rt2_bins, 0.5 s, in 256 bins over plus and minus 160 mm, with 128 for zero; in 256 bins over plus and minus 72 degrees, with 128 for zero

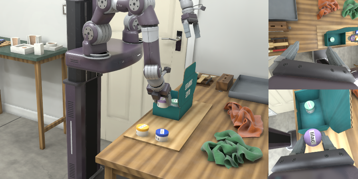R 373 -112 110, 2 61 -79, 100 0 2, 53. L 351 351 345, 37 -22 -90, -24 -96 13, 94. Base. Camera 854 -1417 660, -41 85 -34, 89 45 4

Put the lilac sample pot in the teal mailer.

0 125 166 140 128 128 128 127 128 129 128 128 128 128 0 128 128 128
